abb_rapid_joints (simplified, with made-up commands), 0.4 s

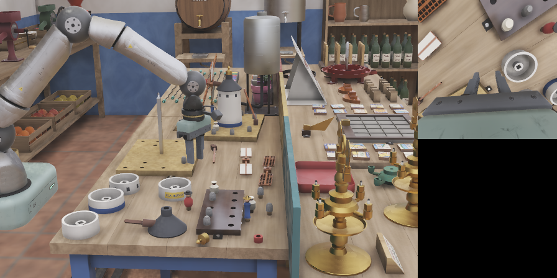R joints -19 35 -8 91 6 54 38, 588 135 88, 0 0 -100, -48 -88 0, 36. Torso joints 452. Base. Camera 795 -1416 647, -10 95 -31, 99 10 -3
MoveAbsJ [-19.2,35.3,-7.7,90.6,5.6,54.3,38.4], v10, fine, tool0;
g_MoveTo 36.4;
Set_torso [451.6];
Set_base [0.0,0.0,0.0];

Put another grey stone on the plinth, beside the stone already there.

MoveAbsJ [-10.5,39.1,-9.8,84.8,7.6,56.6,35.0], v300, fine, tool0;
Set_base [-0.1,0.0,0.0];
